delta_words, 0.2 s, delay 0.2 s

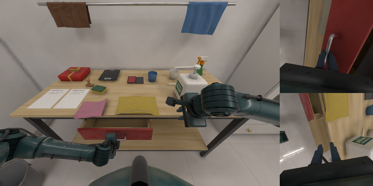R 177 325 263, -1 87 50, 0 -50 87, 23. L -151 581 275, -1 77 64, 0 -64 77, 10. Base. Head 0 38. Camera 1188, 0 62 79, 100 0 0

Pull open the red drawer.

R right 0 L near 11 cw 1 close 3
